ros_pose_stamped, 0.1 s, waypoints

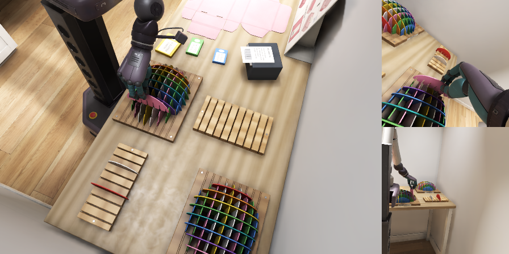R 436 -190 134, 3 -10 -99, 22 -97 11, 0, tips 15 42 124, 23 54 125, 6 54 125, -10 43 56, -22 42 51. Base. Camera 778 -460 754, -23 38 -90, 82 57 3
pose: {position: {x: 0.4357, y: -0.1899, z: 0.1342}, orientation: {x: 0.992, y: 0.113, z: 0.010, w: 0.052}}
gripper: {position: 0.0000}
thumb: {thumb_x: 0.0146, thumb_y: 0.0417, thumb_z: 0.1242}
index: {index_x: 0.0232, index_y: 0.0538, index_z: 0.1253}
middle: {middle_x: 0.0060, middle_y: 0.0541, middle_z: 0.1250}
ring: {ring_x: -0.0105, ring_y: 0.0428, ring_z: 0.0561}
little: {little_x: -0.0220, little_y: 0.0418, little_z: 0.0512}
base: {forward: 0.0000, left: 0.0000, turn_left: 0.000}

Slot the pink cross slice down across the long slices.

pose: {position: {x: 0.4357, y: -0.1899, z: 0.1062}, orientation: {x: 0.992, y: 0.113, z: 0.011, w: 0.053}}
thumb: {thumb_x: 0.0159, thumb_y: 0.0558, thumb_z: 0.1190}
index: {index_x: 0.0217, index_y: 0.0464, index_z: 0.1225}
middle: {middle_x: 0.0053, middle_y: 0.0477, middle_z: 0.1214}
ring: {ring_x: -0.0098, ring_y: 0.0423, ring_z: 0.0557}
little: {little_x: -0.0214, little_y: 0.0414, little_z: 0.0515}
base: {forward: -0.0001, left: -0.0002, turn_left: 0.000}
